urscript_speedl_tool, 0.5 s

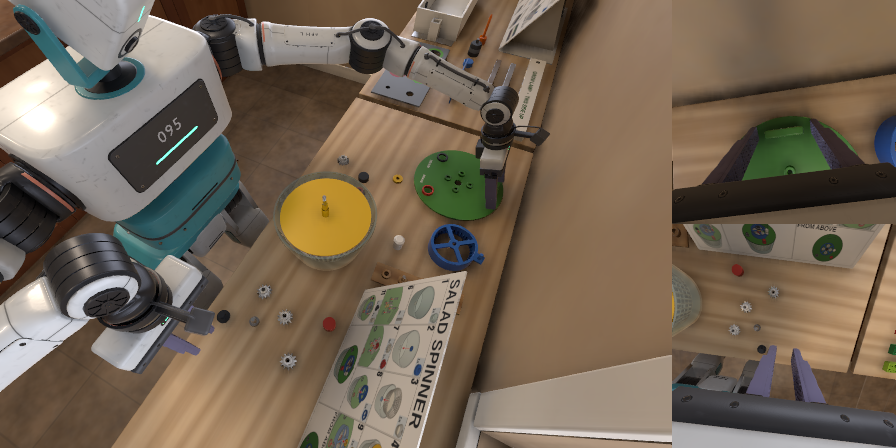R -226 542 115, 0 100 0, -45 0 -89, 25. L 411 715 522, 30 94 -15, -45 0 -89, 86. Base. Camera 745, -1 86 51, 100 1 0

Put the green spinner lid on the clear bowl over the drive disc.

speedl(in_tool([0.000, 0.000, 0.000, 0.00, 0.00, 0.00]), a=5) # right
rq_move(205) # right
speedl(in_tool([0.000, 0.000, -0.001, 0.00, 0.00, 0.00]), a=5) # left
rq_move(166) # left
set_base([0.000, 0.000, 0.000])
